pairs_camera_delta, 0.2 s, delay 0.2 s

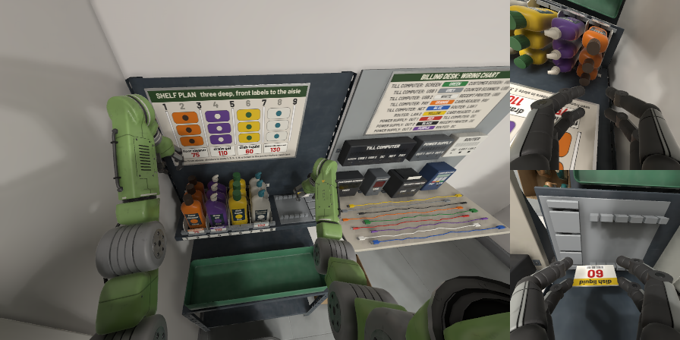R 258 128 871, -5 52 85, -98 12 -13, 63, tips 18 -40 147, 18 40 147, -18 43 147, -18 -42 147. L -312 -18 629, -7 48 88, -93 30 -23, 29, tips 19 23 147, 18 -23 147, -18 -23 147, -18 23 147. Base. Camera 1693, 0 -76 -65

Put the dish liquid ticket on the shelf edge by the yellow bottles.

R: position x=-85 y=+46 z=-71 rotation rx=-0.4 ry=-3.9 rz=-3.7 grip=+1 thumb thumb_x=+0 thumb_y=+0 thumb_z=+0 index index_x=+0 index_y=+1 index_z=+0 middle middle_x=+0 middle_y=-7 middle_z=+0 ring ring_x=+0 ring_y=+7 ring_z=+0 | L: position x=-1 y=+0 z=+0 rotation rx=+0.1 ry=+0.0 rz=+0.0 grip=-1 thumb thumb_x=+0 thumb_y=+0 thumb_z=+0 index index_x=+0 index_y=+0 index_z=+0 middle middle_x=+0 middle_y=+0 middle_z=+0 ring ring_x=+0 ring_y=+0 ring_z=+0 | base forward=+0 left=+0 turn_left=+0.0
